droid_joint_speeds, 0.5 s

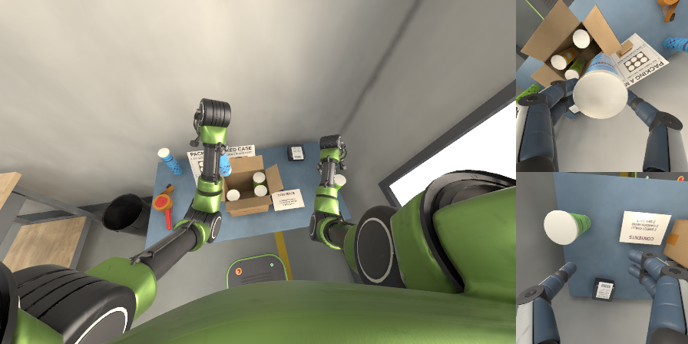R joints 22 13 91 -35 -83 -123, 521 -467 332, -1 -1 -100, -15 99 -1, 73, tips 0 -46 145, 12 44 147, -12 44 147. L joints -23 27 112 -40 -111 -133, 576 82 564, 10 -4 -99, 70 72 4, 59, tips 0 37 145, 12 -39 147, -12 -38 147. Torso joints 838. Base. Camera 102 -14 1113, 51 -9 -86, -17 -99 0

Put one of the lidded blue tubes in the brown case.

[0.33, 0.08, -0.27, 0.04, 0.21, 0.04, 0.42, 0.000, 0.000, 0.000, 0.000, 0.000, 0.000, 0.000, 0.000, 0.000, -0.05, 0.01, -0.23, 0.02, 0.01, 0.07, 0.65, 0.000, 0.000, 0.000, 0.000, 0.000, 0.000, 0.000, 0.000, 0.000, 0.000, 0.000, 0.000, 0.000]
